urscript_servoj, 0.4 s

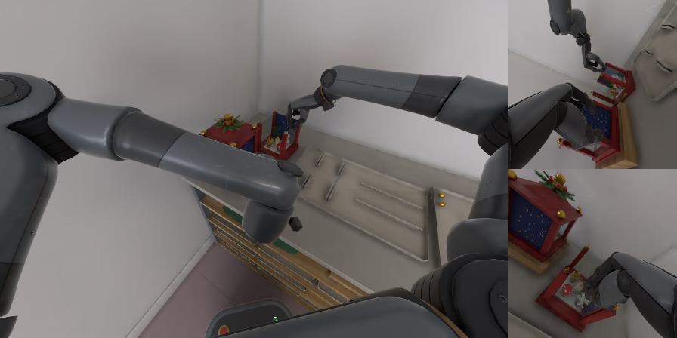R joints 87 79 -86 89 121 -43 -26, 672 -273 153, 7 7 -99, 71 70 10, 0, tips 16 40 123, 24 54 125, 6 54 124, -14 42 56. L joints 103 30 -86 123 -149 97 -98, 457 -86 146, 61 21 -76, -74 48 -46, 17, tips 17 -23 124, 25 -69 125, 6 -44 75, -13 -40 67. Torso joints 541. Base. Camera 129 -15 517, 68 -13 -72, -18 -98 0
servoj([1.5119, 1.3706, -1.4961, 1.5611, 2.1073, -0.7515, -0.4489]) # right
rq_move(255) # right
set_thumb([0.016, 0.040, 0.123]) # right
set_index([0.024, 0.054, 0.125]) # right
set_middle([0.006, 0.054, 0.124]) # right
set_ring([-0.014, 0.042, 0.056]) # right
servoj([1.7951, 0.5284, -1.4962, 2.1423, -2.6041, 1.6864, -1.7144]) # left
rq_move(211) # left
set_thumb([0.017, -0.023, 0.124]) # left
set_index([0.025, -0.069, 0.125]) # left
set_middle([0.006, -0.044, 0.075]) # left
set_ring([-0.013, -0.040, 0.067]) # left
set_torso([0.541])
set_base([0.000, 0.000, 0.0000])

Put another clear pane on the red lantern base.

servoj([1.5201, 1.3628, -1.5358, 1.5590, 2.1239, -0.7196, -0.4657]) # right
set_thumb([0.020, 0.060, 0.115]) # right
set_index([0.023, 0.040, 0.119]) # right
set_middle([0.006, 0.047, 0.120]) # right
set_ring([-0.013, 0.042, 0.056]) # right
servoj([1.7943, 0.5276, -1.4977, 2.1421, -2.6057, 1.6866, -1.7133]) # left
set_thumb([0.017, -0.023, 0.123]) # left
set_ring([-0.013, -0.040, 0.066]) # left
set_base([0.000, 0.000, 0.0003])
